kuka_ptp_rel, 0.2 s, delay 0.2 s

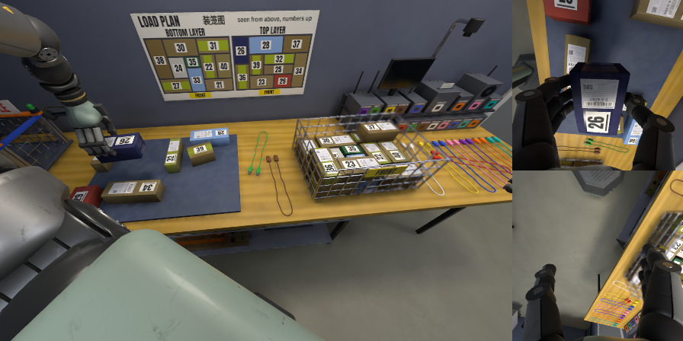R joints 165 38 -141 108 -84 51 75, 439 -304 395, 0 0 -100, 48 88 0, 126, tips 0 -75 145, 23 74 147, 0 74 147, -23 74 147. L joints 3 137 -45 98 -43 41 -46, 296 682 225, 0 1 -100, 78 63 1, 72, tips 0 47 145, 23 -44 146, 0 -43 147, -23 -42 146. Torso joints 691. Base. Head 29 49. Camera 122 39 615, 58 32 -75, 48 -88 0

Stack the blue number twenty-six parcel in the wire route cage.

R: PTP_REL {A1 -0.13, A2 -0.01, A3 -0.01, A4 -0.04, A5 0.08, A6 -0.07, A7 0.03}
L: PTP_REL {A1 4.69, A2 -1.56, A3 3.35, A4 3.91, A5 -6.99, A6 -2.41, A7 -12.44}
L: GRIP(57.9)
